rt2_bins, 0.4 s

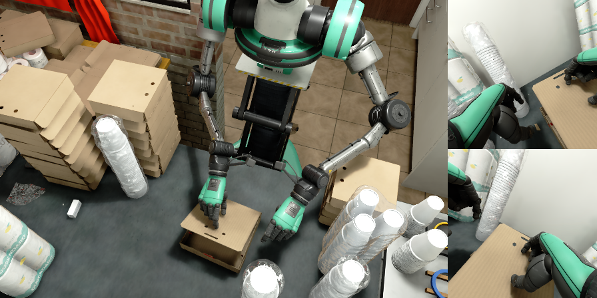R 622 26 145, 39 24 -89, 92 1 40, 33, tips 15 14 125, 15 79 126, 6 44 74, -10 40 66, -21 39 59. L 618 181 171, 35 -30 -89, -92 7 -39, 33, tips 15 -13 124, 15 -79 125, 6 -44 74, -10 -40 66, -22 -39 60. Base. Camera 1011 218 1192, -51 -22 -83, -38 93 -2

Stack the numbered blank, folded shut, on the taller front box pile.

0 133 127 123 128 129 127 168 128 128 128 128 129 127 128 128 128 128 128 128 128 128 128 128 128 128 128 128 128 167 128 128 128 128 128 128 128 128 128 128 128 128 128 128 128 128 128 128
